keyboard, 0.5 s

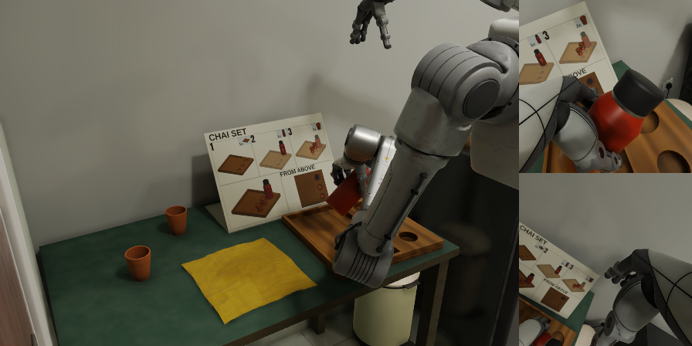R 288 175 1245, 0 100 0, -45 0 89, 104, tips 9 -10 133, 25 112 135, 7 113 135, -11 113 131. L 273 586 1211, 27 96 12, 43 0 -90, 62, tips 12 -12 134, 25 -88 136, 7 -91 136, -12 -92 132. Base. Camera 722, -1 40 91, 100 2 0

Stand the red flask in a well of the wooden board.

L> d27 r11 w24 i7 l15 x15
